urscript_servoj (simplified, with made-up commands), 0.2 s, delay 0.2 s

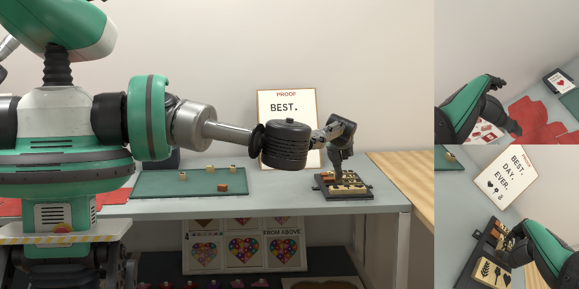R joints 118 119 -110 91 102 -36 -40, 384 -683 59, 23 -20 -95, 97 0 24, 11, tips 15 28 124, 15 64 125, 6 44 63, -10 42 56, -22 41 51. L joints 115 15 -55 73 58 -108 46, 587 51 401, 0 0 -100, -100 0 0, 96, tips 15 12 123, 21 -106 124, 4 -106 125, -13 -107 122, -28 -104 102. Torso joints 185. Base. Camera -1196 -367 551, 97 2 -25, 1 -100 -4
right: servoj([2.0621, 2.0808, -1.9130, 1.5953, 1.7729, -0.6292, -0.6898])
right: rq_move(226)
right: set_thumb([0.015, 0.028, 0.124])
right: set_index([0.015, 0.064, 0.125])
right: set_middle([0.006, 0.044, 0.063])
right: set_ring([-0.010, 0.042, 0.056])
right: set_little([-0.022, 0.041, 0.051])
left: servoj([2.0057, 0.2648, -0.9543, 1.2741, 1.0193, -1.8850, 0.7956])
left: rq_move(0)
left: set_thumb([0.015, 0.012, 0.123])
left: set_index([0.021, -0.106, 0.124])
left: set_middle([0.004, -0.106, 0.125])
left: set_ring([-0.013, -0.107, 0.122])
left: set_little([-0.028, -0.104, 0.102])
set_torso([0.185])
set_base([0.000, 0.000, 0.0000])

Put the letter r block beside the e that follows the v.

right: servoj([2.0846, 2.0869, -1.9678, 1.5867, 1.7998, -0.5806, -0.7577])
right: rq_move(255)
right: set_thumb([0.015, 0.039, 0.121])
right: set_index([0.017, 0.054, 0.123])
right: set_middle([0.006, 0.045, 0.063])
right: set_ring([-0.010, 0.043, 0.055])
right: set_little([-0.021, 0.041, 0.052])
set_base([0.000, 0.000, -0.0003])
